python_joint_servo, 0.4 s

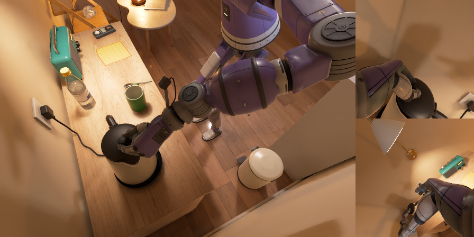R joints 131 43 -42 135 -93 90 -17, 346 -8 606, 27 93 -24, 84 -35 -43, 96, tips 15 -12 123, 21 106 124, 4 106 125, -13 107 122. L joints -43 107 41 103 4 -27 167, 608 367 240, 65 -52 -56, -64 -77 -3, 4, tips 16 -33 124, 16 -60 125, 6 -44 65, -10 -41 58. Torso joints 455. Camera 563 618 702, -21 -47 -86, -90 44 -1
right.servo_j([2.287, 0.744, -0.735, 2.355, -1.621, 1.572, -0.290])
right.gripper.move(0.096)
right.move_thumb(0.015, -0.012, 0.123)
right.move_index(0.021, 0.106, 0.124)
right.move_middle(0.004, 0.106, 0.125)
right.move_ring(-0.013, 0.107, 0.122)
left.servo_j([-0.759, 1.871, 0.722, 1.801, 0.075, -0.476, 2.914])
left.gripper.move(0.004)
left.move_thumb(0.016, -0.033, 0.124)
left.move_index(0.016, -0.060, 0.125)
left.move_middle(0.006, -0.044, 0.065)
left.move_ring(-0.010, -0.041, 0.058)
torso.move(0.455)

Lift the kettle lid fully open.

right.servo_j([2.284, 0.745, -0.736, 2.357, -1.622, 1.571, -0.290])
left.servo_j([-0.707, 1.926, 0.735, 1.901, 0.203, -0.756, 2.637])
left.gripper.move(0.000)
left.move_thumb(0.015, -0.038, 0.123)
left.move_index(0.017, -0.056, 0.124)
left.move_middle(0.006, -0.044, 0.066)
left.move_ring(-0.010, -0.043, 0.057)
